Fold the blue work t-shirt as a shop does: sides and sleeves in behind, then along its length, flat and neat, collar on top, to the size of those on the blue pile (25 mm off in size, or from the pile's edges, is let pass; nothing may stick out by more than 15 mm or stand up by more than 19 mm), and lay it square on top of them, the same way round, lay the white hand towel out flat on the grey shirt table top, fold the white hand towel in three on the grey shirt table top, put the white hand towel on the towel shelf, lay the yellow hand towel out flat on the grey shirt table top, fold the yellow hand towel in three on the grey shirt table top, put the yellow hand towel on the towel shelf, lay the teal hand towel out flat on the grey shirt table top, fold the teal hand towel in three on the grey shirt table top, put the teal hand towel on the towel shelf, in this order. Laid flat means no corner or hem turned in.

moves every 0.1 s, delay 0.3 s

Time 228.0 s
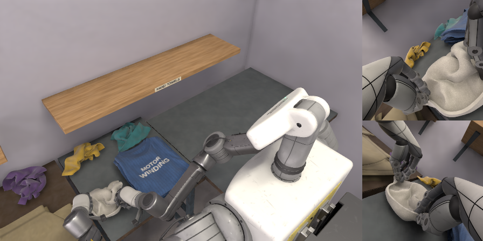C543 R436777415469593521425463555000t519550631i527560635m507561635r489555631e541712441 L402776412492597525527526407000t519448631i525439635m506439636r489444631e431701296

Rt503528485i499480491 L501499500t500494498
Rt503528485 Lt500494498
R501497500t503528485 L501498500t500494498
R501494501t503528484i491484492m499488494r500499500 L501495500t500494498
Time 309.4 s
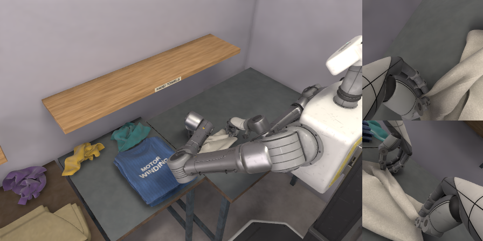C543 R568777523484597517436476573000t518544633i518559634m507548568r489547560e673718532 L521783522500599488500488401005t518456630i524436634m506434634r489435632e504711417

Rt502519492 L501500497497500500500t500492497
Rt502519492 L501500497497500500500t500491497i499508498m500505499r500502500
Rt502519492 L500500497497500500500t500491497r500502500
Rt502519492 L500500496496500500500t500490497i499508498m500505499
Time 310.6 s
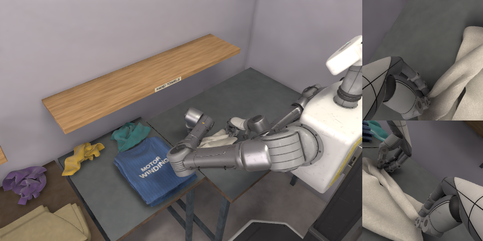C543 R568777523484597517436476573000t518544633i518559634m507548568r489547560e673718532 L521783519501597476500476403002t518456632i524439634m506437635r489442632e504708421

Rt502519492 L500491500t501488495r500501500
Rt502519492 L500486500t501487495i499510497
Rt502519492 L500488500t501487495m500507497r500501500
Rt502519492 Lt501486495r500501500
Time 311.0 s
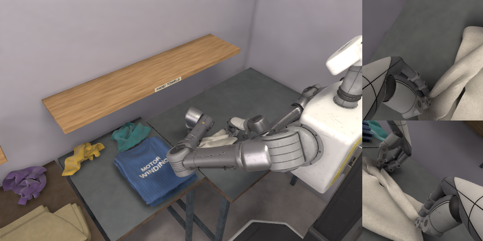C543 R568777523484597517436476573000t518544633i518559634m507548568r489547560e673718532 L521782519501597476500476403002t518456632i524439635m507437636r489442632e503707421

Rt502519492 Lt501486495i498510496m499508497
Rt502519492 Lt501486495
Rt502519492 Lt501486494r500501500
Rt502519492 Lt501485494
R500499499t502519492 L500498499500499500500t501485494
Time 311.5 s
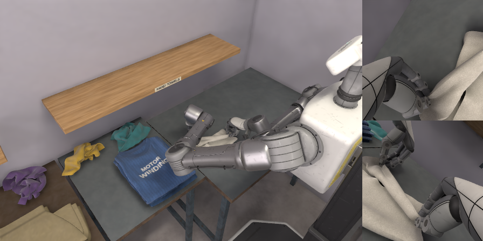C543 R568777523484597517436476573000t518544633i518559634m507548568r489547560e673718532 L521779519501597476500476403001t518456633i525440635m506438636r489444632e502706421

R500498499t502519492 L499497498500498500500t501485494
R499497500t502519492 L498495497501497501500t501485494
R498495502499500499500t502519492 L498494496502496501500t501485494
R497493503498500498500t502519492 L497491494503493500500t501485494
R497490504498500498500t502519492 L496489492504491500500t501485494
R496489505498500498500t502519492e493489509 L496488491504490501500t501485494
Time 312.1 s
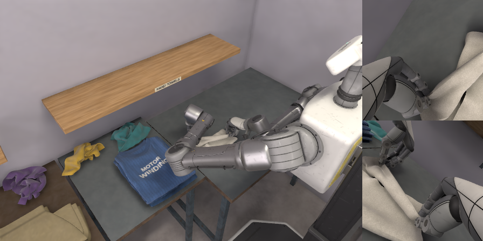C543 R568776523484597517436477573000t518544633i518559634m507548568r489547560e672718532 L520778519501597477504477403001t518456633i525440635m506438636r489445632e502707419

R495489506498500498500t502519492 L496488490505489501500t501485494
R495489506497500497500t502519492 L495488490505488501500t501485494
R494490506497500497500t502519492 L496489490505488501500t501486494
R494491507497500497500t502519492 L497490490505489502500t501486494
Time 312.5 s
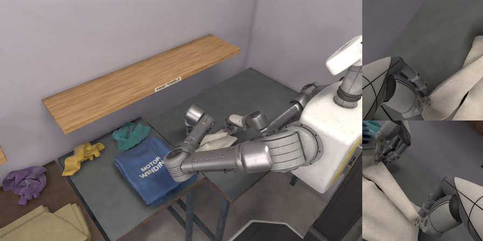C543 R566773525487598514435481574000t518544633i518559634m507548568r489547560e670714535 L519773516503598483516482403001t518456633i525440635m506438636r489445632e501709413

R494492508497500497500t502519492 L498491489505489502500t501486494
R494492510497500497500t502519492 L500491487505489502500t501486495
R494493511497500497500t502519492 L503492485505490503500t501486495
R494494511497500497500t502519492 L505493484505490503500t501486494e504509485
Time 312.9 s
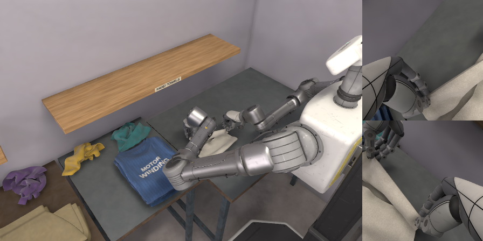C543 R563769528491599509435487575000t518544633i518559634m507548568r489547560e667711538 L517769513503600491532490406000t518456632i525440635m506439635r489445632e501712406

R494494509497500497500t502519492 L506494483505490503500t501486494i498511496m500506497r500501500
R496496506t502519492 L507496482505491503500t501486495
R499498502t502519492 L509499482504492503500t501486495
R504500497501500501500t502519492 L510502482504494503500t501486495
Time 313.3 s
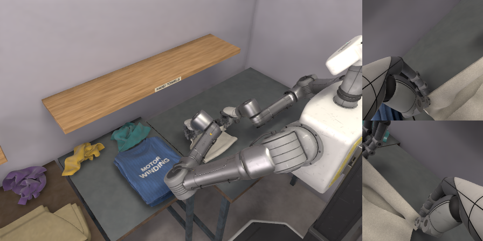C543 R560767532495600505434493575000t518544633i518559634m507548568r489547560e664707541 L518766508501600499546499411000t518455632i525440635m506441635r489445632e503717399

R508502493503500503500t502519492e506504498 L511504482505495504500t501486494m500505498
R511504490505500504500t502519492 L511507482505496504500t501486494
R513505488505500504500t502519492 L511509482504497504500t501486494
R512507489505501504500t502519492 L511509484504497504500t501486494
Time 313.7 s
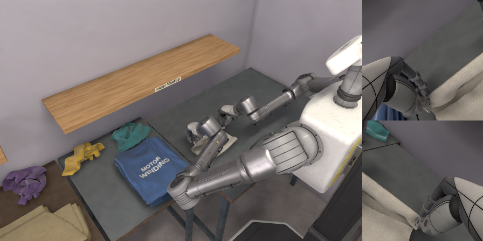C543 R560766532495600504434494575000t518544633i518559634m507548568r489547560e664707540 L521766501497600506555507417000t518455633i525439636m506441635r489446632e507723392

R511510491504501503500t502519492 L510510486504498503500t501486494e509509487
R510512491504500503500t502519492 L509512487503499503500t501486494
R510512491503500503500t502519492 L507513488502499503500t501486494
R509512492503500503500t502519492 L506513489502499503500t501486494
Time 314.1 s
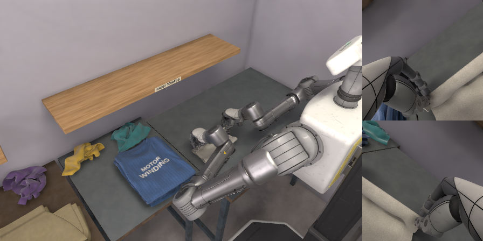C543 R564769528489599511435485574000t518544633i518559634m507548568r489547560e668712537 L526768496491599513559516421000t518454633i525439636m506441635r489446632e512728385

R509512494503500502500t502519492e506507494 L506512490502499502500t501486494
R507511495503500502500t502519492e504505495 L505511492502500502500t501486494
R506509496t502519492 L503510495502500502500t501486494
R505506498501501501500t502519492 L501507496t501486495
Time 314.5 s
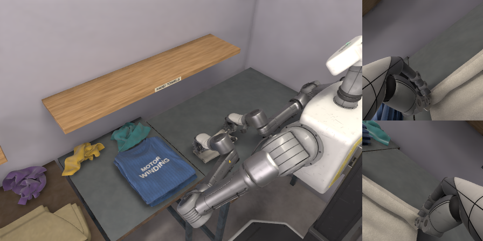C543 R566773524485598515435479573000t518544633i518559634m507548568r489547560e671716534 L529773492487598517559521422000t518454632i525439636m506441635r489446632e515731381

R504503499t502519492 L501505496t501486495
R503501500501500500500t502519492 Lt501486494i498513495m500506498
Rt502519492 Lt501486494r500501500
Rt502519492 Lt501486494i497513495
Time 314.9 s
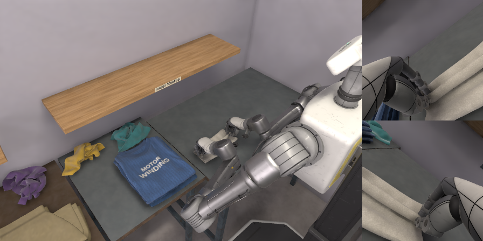C543 R568776523483597517436477573000t518544633i518559634m507548568r489547560e672718532 L530776490486597519559524423000t518454633i525439636m506441635r489446632e517732379

R502500501t502519492 Lt501486494
Rt502519492 Lt501486494
R502499502t502519492 L499499499t501486494
R501497503t502519492 L498497500t501486494
R500494504499501499500t502519492 L496494502498500499500t501486494
R498491505498501498500t502519492 L494491504t501486494
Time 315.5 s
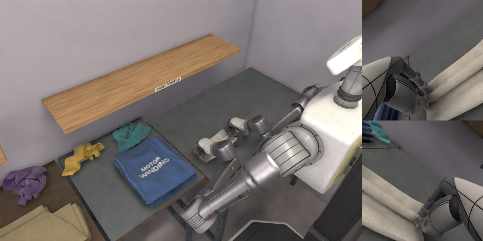C543 R568777523484597517436476573000t518544633i518559634m507548568r489547560e672718532 L530777490486597519559524423000t518454633i526439636m506441635r489446632e518732379

R496488507498500498500t502519492 L492488507497501498500t501486494
R495487508498500497500t502519492 L490487508496501498500t501486494
R495487510497500497500t502519492 L489488509496501498500t501486494e485488515
R494489511497500497500t502519492 L488490510496501498500t501486494
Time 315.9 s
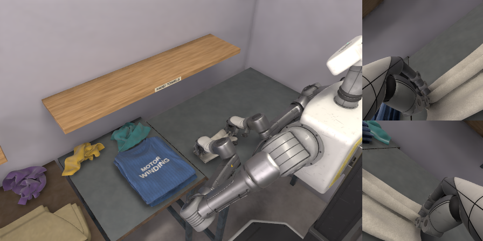C543 R567774524485598515436479574000t518544633i518559634m507548568r489547560e671716534 L529774492487598518559522423000t518454633i526439636m506441635r489447632e516731381

R493491512497500497500t502519492e491486510 L488493512496501497500t501486494
R492491513497500496500t502519492 L487495513495501497500t501486494
R491490515496501496500t502519492 L487496514495500497500t501486494
R489490516496501496500t502519492 L487496514495500497500t501486494
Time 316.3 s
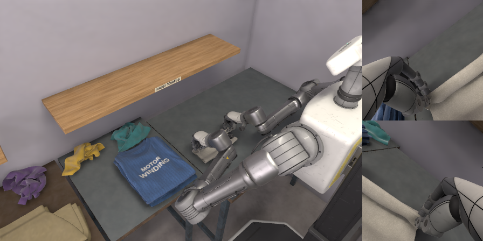C543 R564770527489599511435485574000t518544633i518559634m507548568r489547560e668711538 L525770496491599513559516421000t518454633i526439636m506442635r489447632e511727387

R488493516496500496500t502519492 L487496514495500496500t501486494
R489495516496500496500t502519492 L486497514495500496500t501486494
R490497517496500496500t502519492 L486500513495500496500t501486494
R489499517497500497500t502519492e486488506 L486502513495500497500t501485494
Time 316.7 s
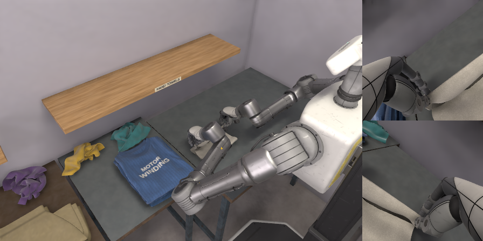C543 R559767533494600505434492575000t518544633i518559634m507548568r489547560e663706541 L520768502496600507559508420000t518454633i526439636m506442635r489447632e508723394

R488502517497500497500t502519492 L486507513495500497500t501485494
R489504517497500497500t502519492 L486510513494501496500t501485494
R490506515497501497500t502519492 L487512511495500497500t501485494e497492519
R492506512498501497500t502519492 L489511510496500497500t501485494
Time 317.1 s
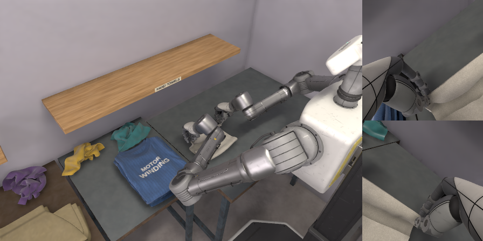C543 R554766539499600499434500575000t518544633i518559634m507548568r489547560e657702543 L515769508501600500560499420000t518454633i526439636m506442635r489447632e507720402

R495505509498500498500t501519492 L492509507497500498500t501485494
R498502506499500499500t501519492 L495506503t501485494
R501501504t501519492 L498503500499500500500t501485494
R502500502t501519492 Lt501485494
